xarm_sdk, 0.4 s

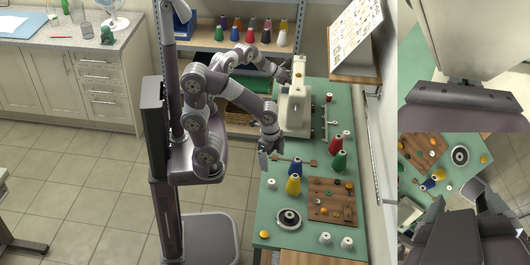R 298 -246 332, 13 -3 -99, -70 -71 -7, 94. L 601 524 110, 85 -22 -48, -25 -97 0, 13. Base. Camera 20 -1271 1418, 1 74 -67, 100 -5 -4
right.set_servo_cartesian([298.1, -246.4, 332.2, -176.0, -6.7, -44.8])
right.set_gripper_position(850)
left.set_servo_cartesian([601.5, 523.8, 110.0, -179.8, -61.5, -14.9])
left.set_gripper_position(116)
base.move(0.0, 0.0, 0.0)

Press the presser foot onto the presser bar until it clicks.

right.set_servo_cartesian([297.8, -246.7, 332.2, -175.9, -6.7, -44.8])
left.set_servo_cartesian([599.5, 523.1, 105.6, -179.3, -62.0, -15.3])
left.set_gripper_position(4)
